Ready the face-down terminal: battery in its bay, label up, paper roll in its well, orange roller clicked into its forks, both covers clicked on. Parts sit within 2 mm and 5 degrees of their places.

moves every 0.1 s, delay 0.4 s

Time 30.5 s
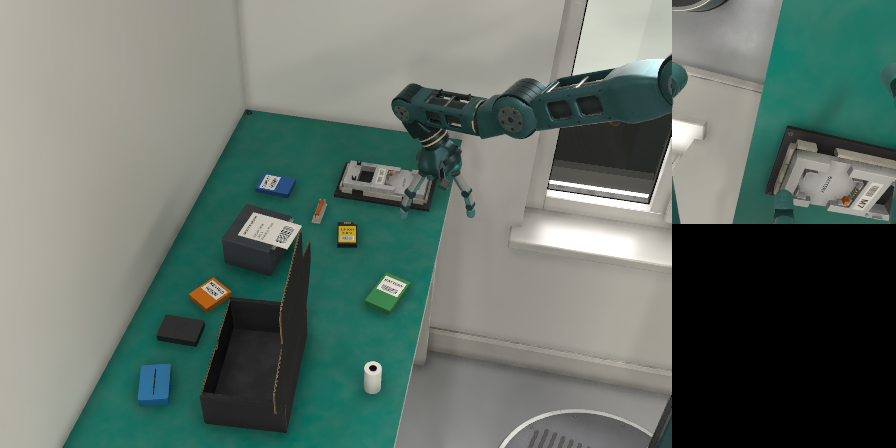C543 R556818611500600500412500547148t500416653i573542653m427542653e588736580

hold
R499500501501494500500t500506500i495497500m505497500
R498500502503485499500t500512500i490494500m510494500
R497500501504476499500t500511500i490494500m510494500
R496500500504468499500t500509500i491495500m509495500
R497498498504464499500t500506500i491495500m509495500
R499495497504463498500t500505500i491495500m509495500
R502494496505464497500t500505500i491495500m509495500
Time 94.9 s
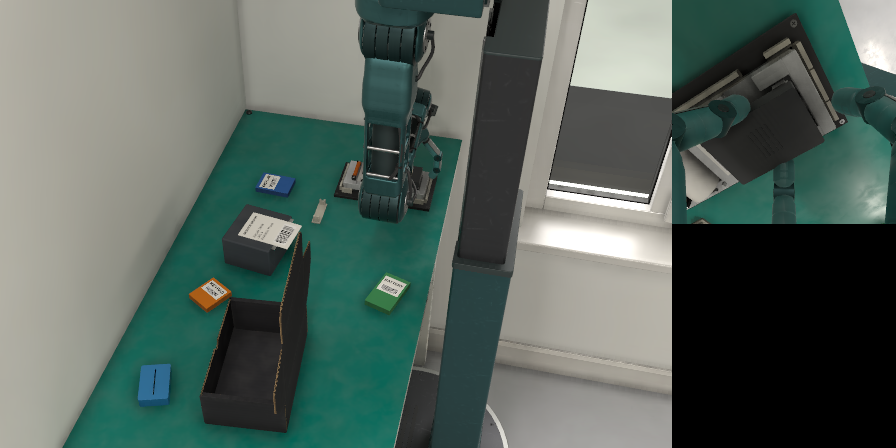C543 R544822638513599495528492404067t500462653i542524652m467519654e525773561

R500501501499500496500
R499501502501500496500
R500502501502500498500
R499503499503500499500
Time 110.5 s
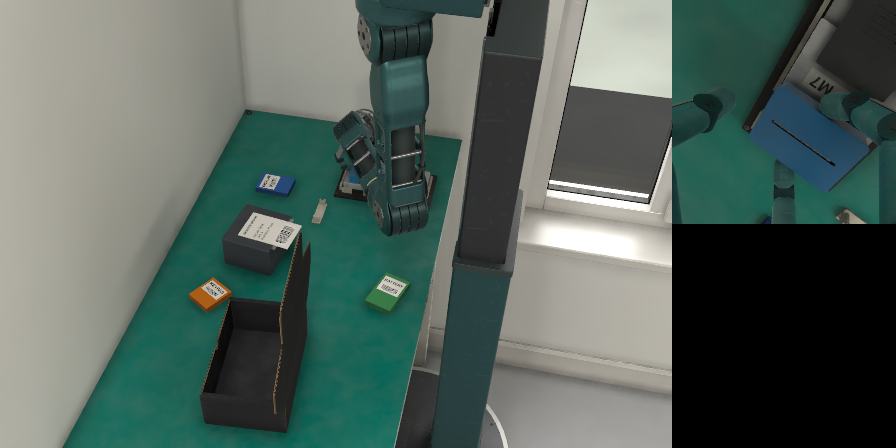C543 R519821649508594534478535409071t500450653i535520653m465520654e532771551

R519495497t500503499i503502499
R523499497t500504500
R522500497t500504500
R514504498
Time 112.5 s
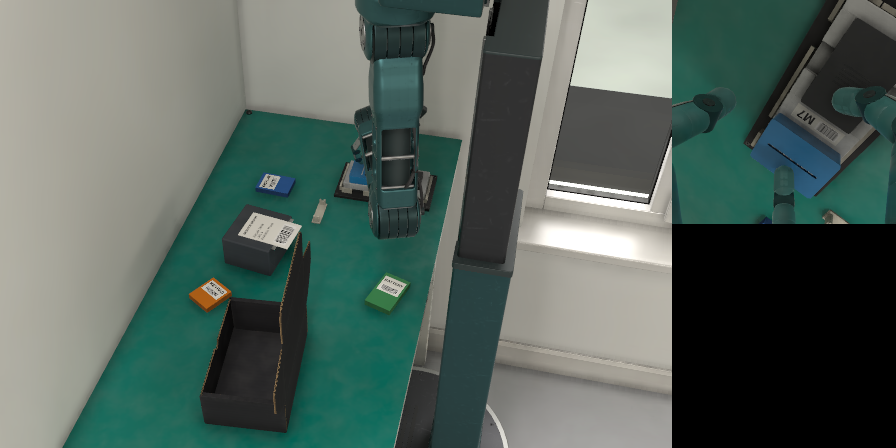C543 R529814648508594534478535409082t500451653i542525653m456525653e529771547

R510470498t500487500i511506500m489507500
R514467497
R514470496
R511477497500501499500
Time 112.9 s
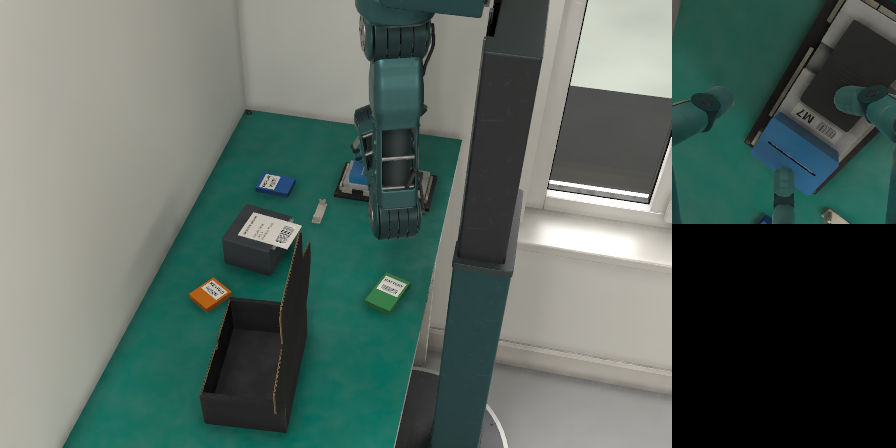C543 R530811648508594534478535409092t500445653i547527653m453527653e528771547

R506487499
hold
hold
hold
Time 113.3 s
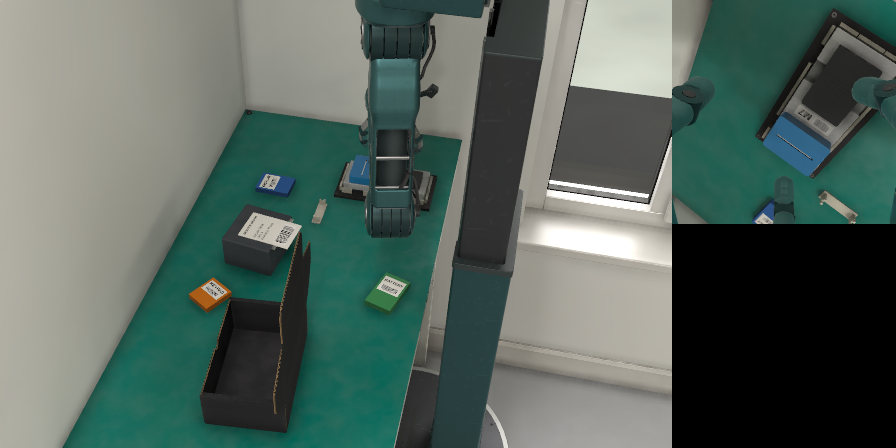C543 R535798646508594534478535409113t500435653i556532653m444532653e526771548

hold
hold
hold
hold
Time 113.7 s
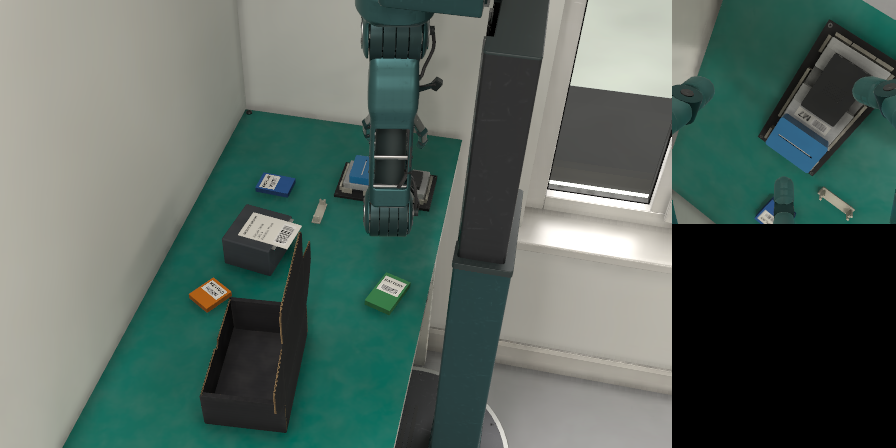C543 R536796646509594534478535409113t500435653i556532653m444532653e526771548

hold
hold
hold
hold
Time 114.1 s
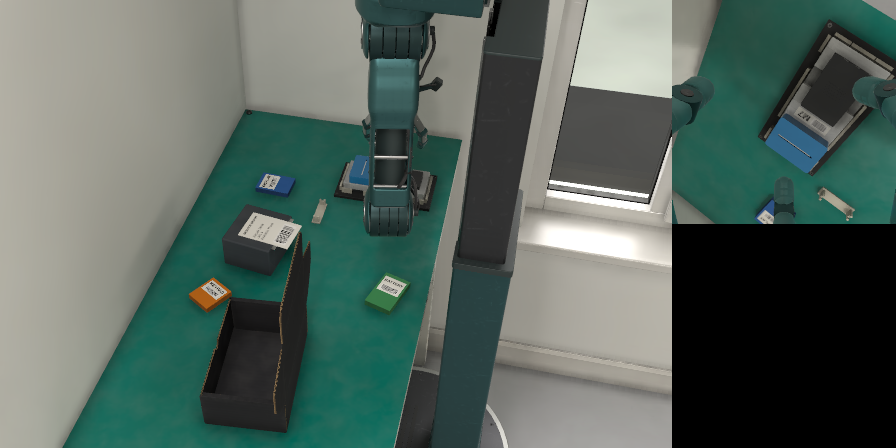C543 R536796646509594534478535409113t500435653i556532653m444532653e526771548

hold
hold
hold
hold
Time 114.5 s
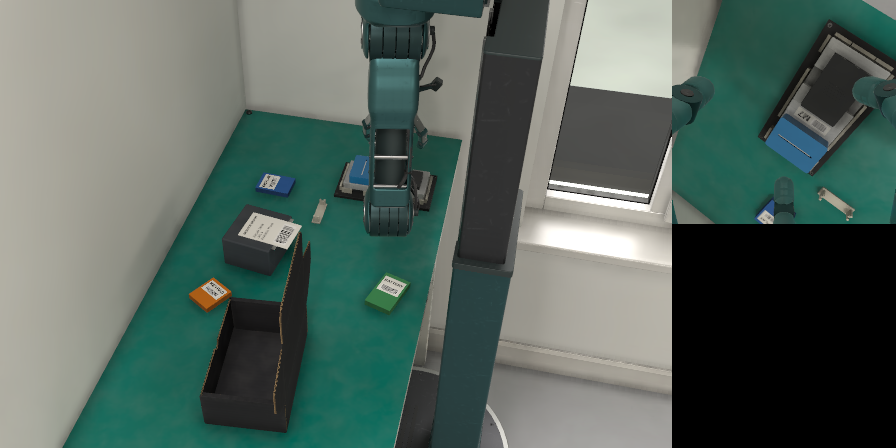C543 R536796646509594534478535409113t500435653i556532653m444532653e526771548

done
